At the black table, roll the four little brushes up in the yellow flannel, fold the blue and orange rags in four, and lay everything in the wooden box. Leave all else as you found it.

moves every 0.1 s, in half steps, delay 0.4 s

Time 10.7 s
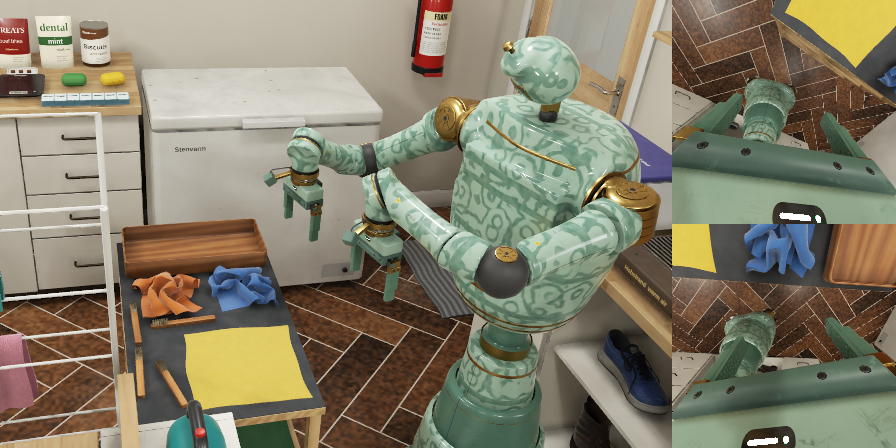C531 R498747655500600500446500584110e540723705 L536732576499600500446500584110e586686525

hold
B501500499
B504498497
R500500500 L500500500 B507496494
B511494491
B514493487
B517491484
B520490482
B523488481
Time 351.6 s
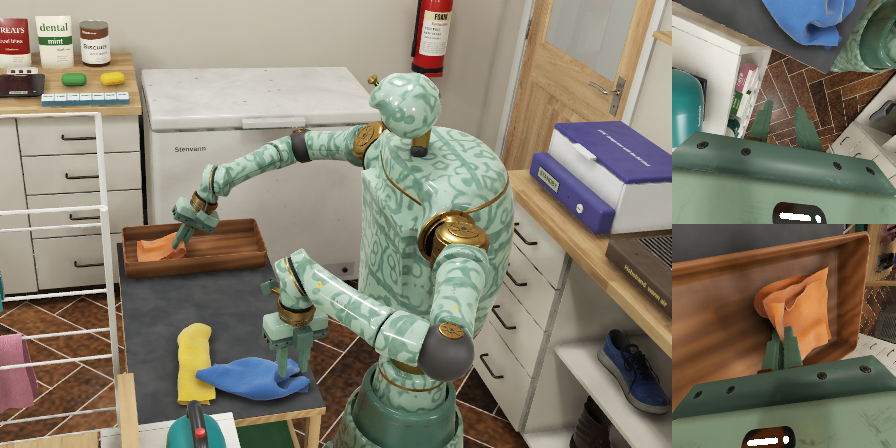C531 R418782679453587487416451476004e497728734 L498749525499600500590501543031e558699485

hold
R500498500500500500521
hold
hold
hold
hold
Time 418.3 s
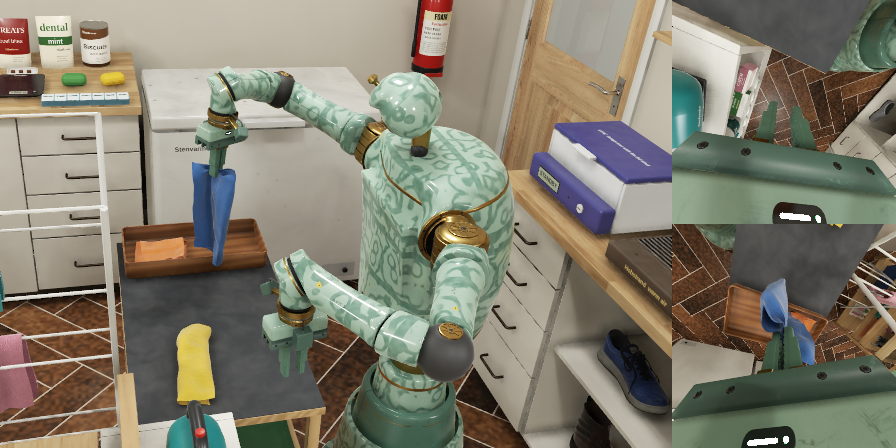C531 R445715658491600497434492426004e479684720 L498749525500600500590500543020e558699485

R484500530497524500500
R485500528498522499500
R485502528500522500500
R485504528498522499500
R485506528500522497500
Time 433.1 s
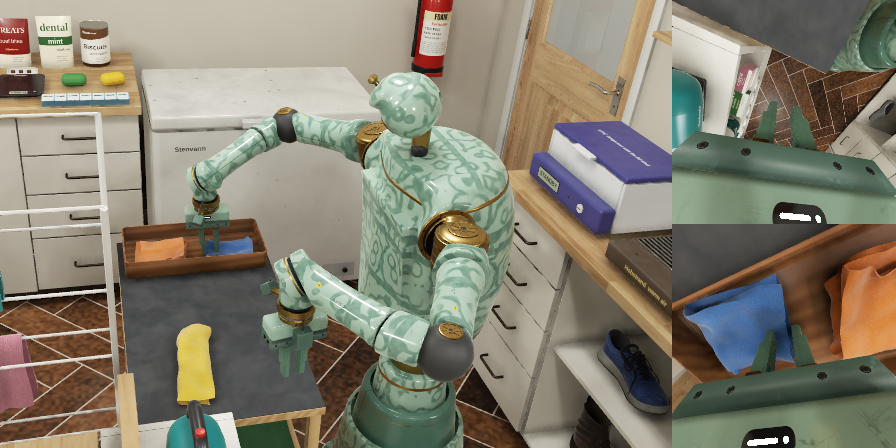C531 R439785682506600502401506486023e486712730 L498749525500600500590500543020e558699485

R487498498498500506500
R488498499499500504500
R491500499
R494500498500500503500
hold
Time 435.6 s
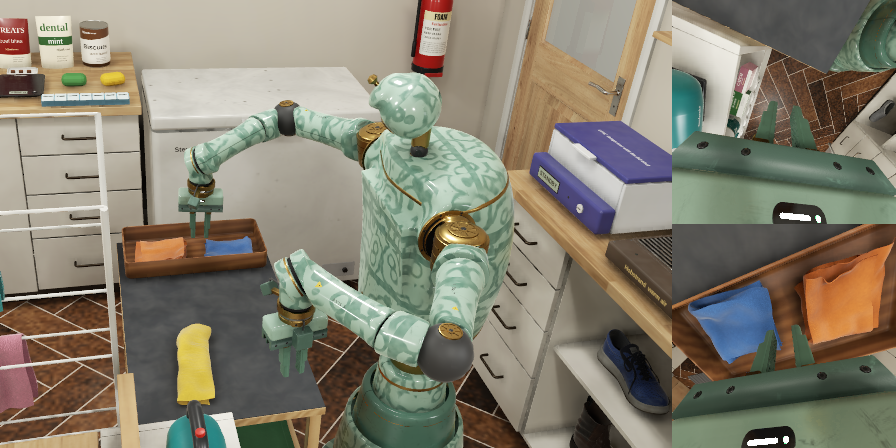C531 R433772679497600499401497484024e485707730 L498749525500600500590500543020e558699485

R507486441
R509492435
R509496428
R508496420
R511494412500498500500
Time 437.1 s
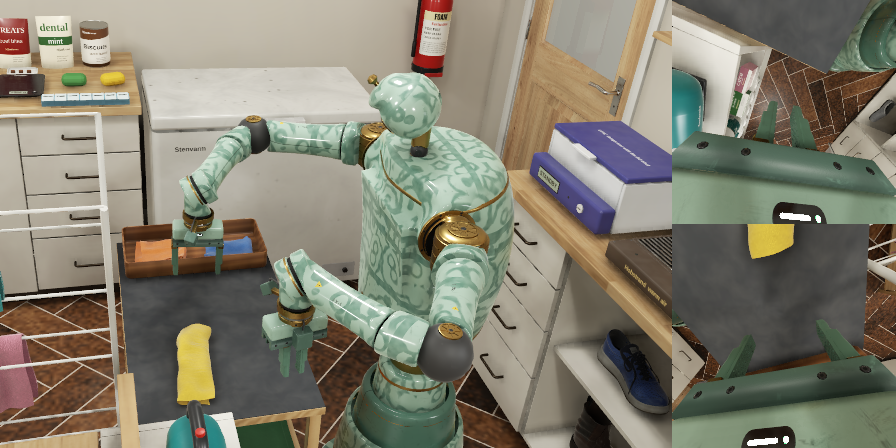C531 R439763621498600500402498482086e465703689 L498749525500600500590500543020e558699485

R512508410
R510510417
R510512424499498502500
R508514437
R508516451
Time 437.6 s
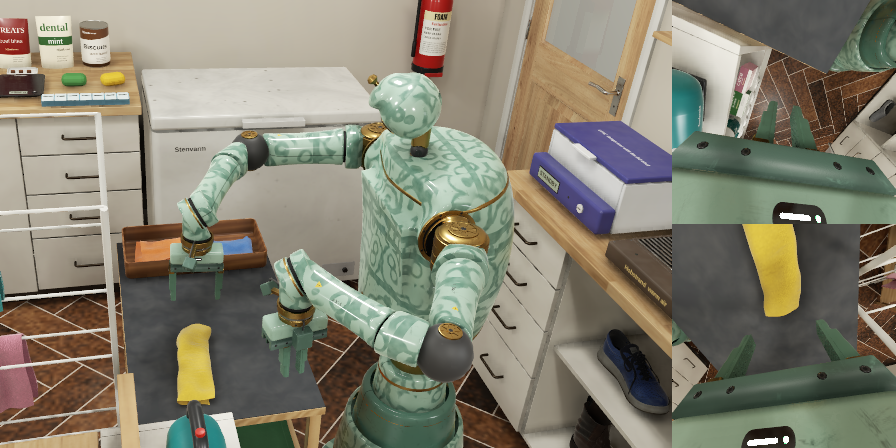C531 R442764597498600500402498481086e465704666 L498749525500600500590500543020e558699485

R506520465
R504524473
R503526482498500499500
R503526485
R502524487500500500500
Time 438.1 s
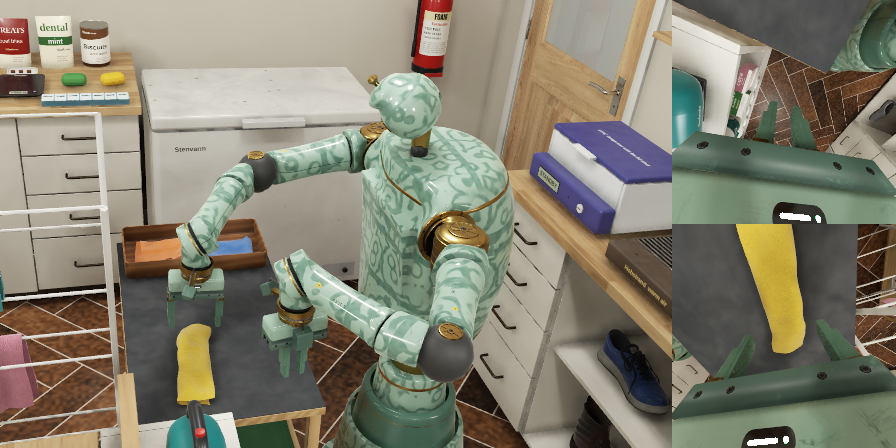C531 R445767578497600500402497480086e472707646 L498749525500600500590500543020e558699485

R501520491
hold
R500502500
hold
hold
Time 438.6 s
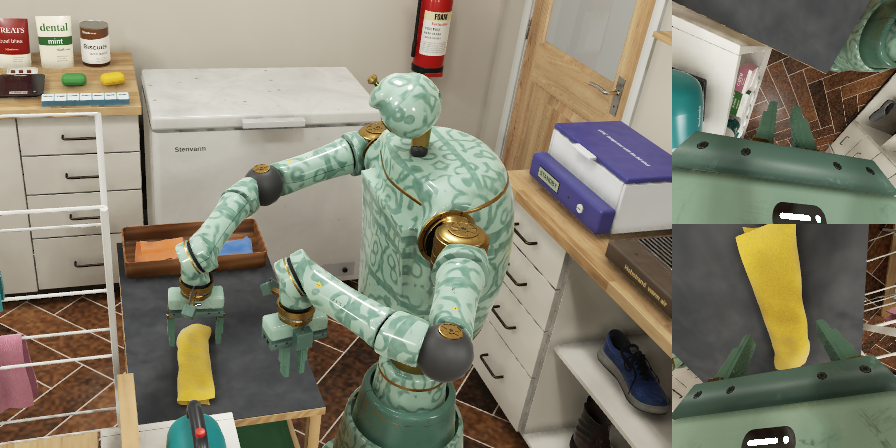C531 R445774573498600499402498480086e476711638 L498749525500600500590500543020e558699485

R500506500
R500512500
R500516500
R500518500501498498500
R500520500
R501522498
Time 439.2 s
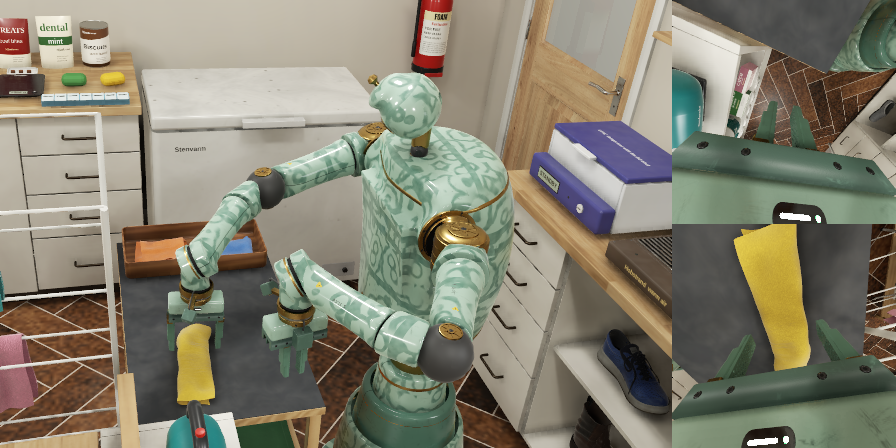C531 R445776572498600499402498480086e477712637 L498749525500600500590500543020e558699485

R500520500
R500516500498500499500
R500514500
R500512500
R500510500
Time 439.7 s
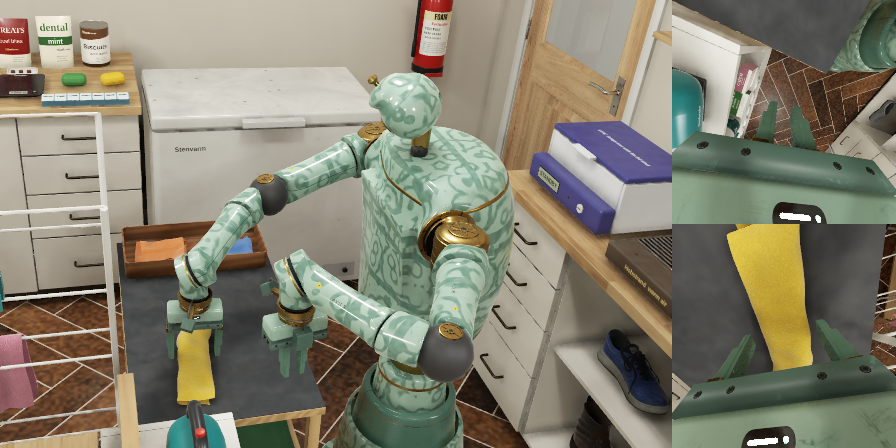C531 R445782572499600500402499479086e479715635 L498749525500600500590500543020e558699485

R500508500
R500508500
R500506500
hold
R502500501
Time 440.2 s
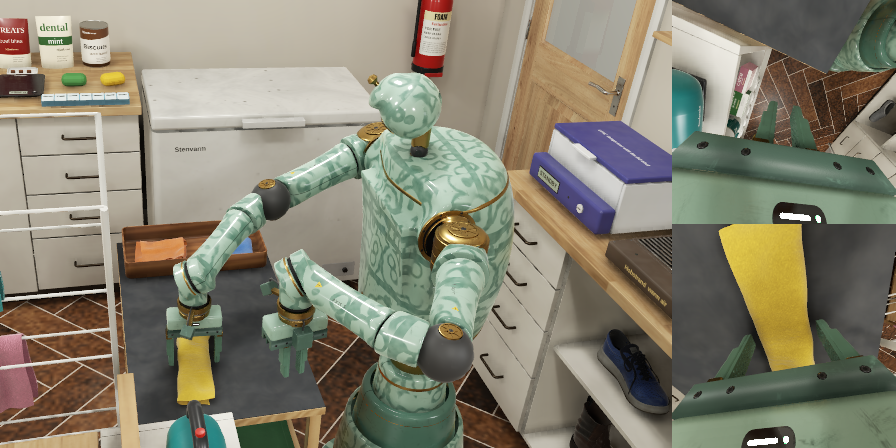C531 R445786572500600499402499479086e480718634 L498749525500600500590500543020e558699485

hold
hold
R502498501501500498495
hold
R501498498500500500495
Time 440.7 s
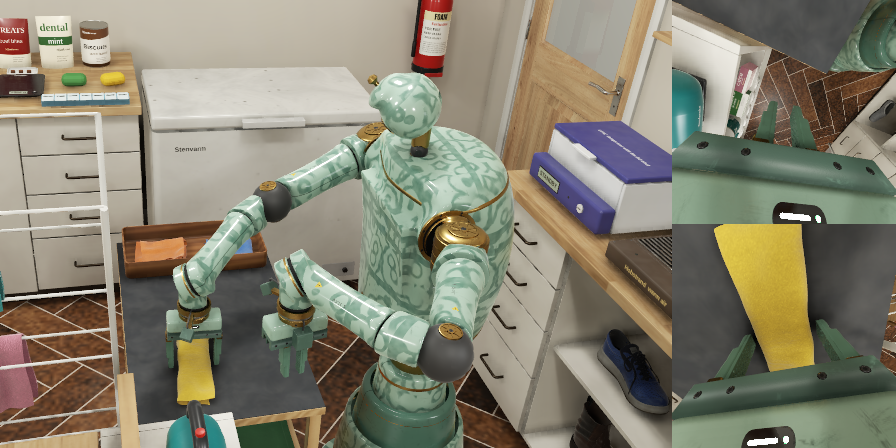C531 R445787572499600499402499479086e481718633 L498749525500600500590500543020e558699485

hold
R500500500500500500495
hold
R502500501500500500495
hold
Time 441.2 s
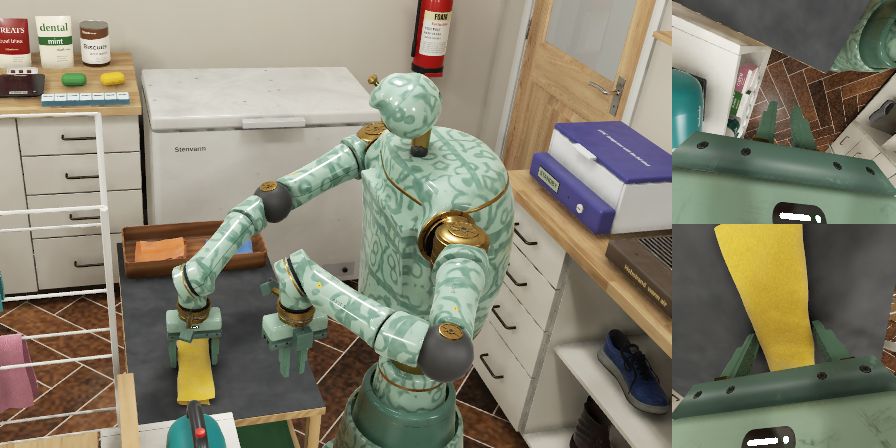C531 R445787572500600500402500479075e481718633 L498749525500600500590500543020e558699485

R500498503500500500495
R500498500
R500498500500500500495
hold
R500500500499500502495
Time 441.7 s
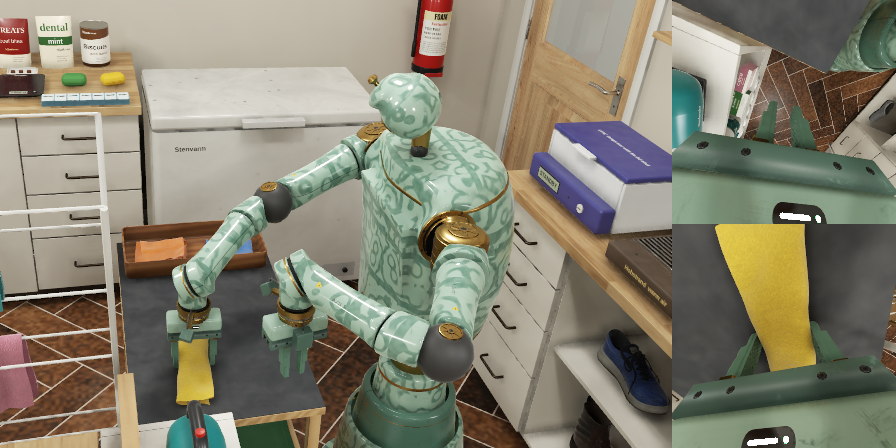C531 R445787572500600500402500479066e481718632 L498749525500600500590500543020e558699485

hold
R502500501500500500495
hold
R502498501500500500495
hold
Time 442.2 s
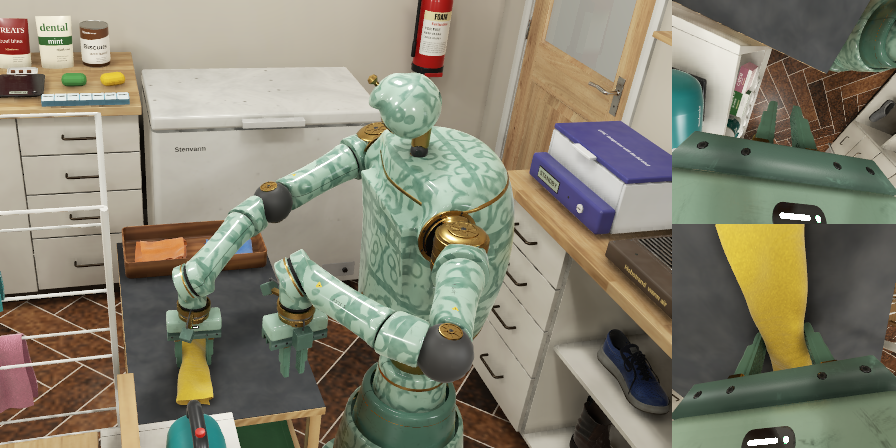C531 R445787572500600500402500479051e481718633 L498749525500600500590500543020e558699485

R500500500500500500495
R500500500
R500500500500500500495
hold
R500500500500500500495
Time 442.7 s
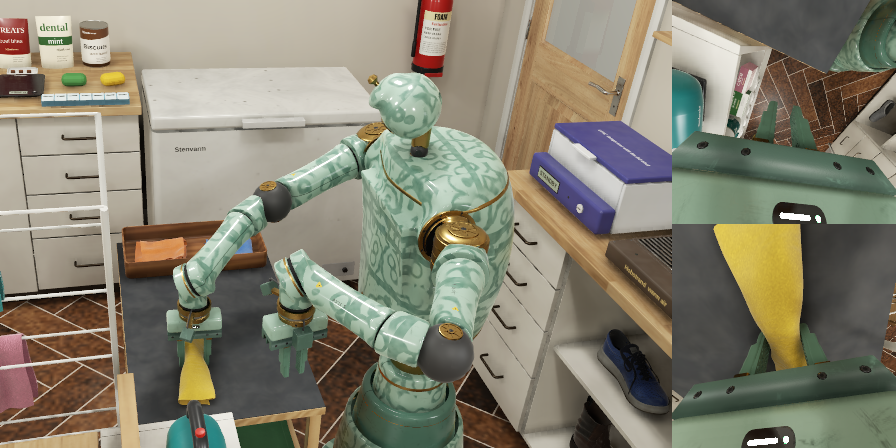C531 R445787572500600500402500479041e481718633 L498749525500600500590500543020e558699485

hold
R500500500500500500495
hold
hold
hold
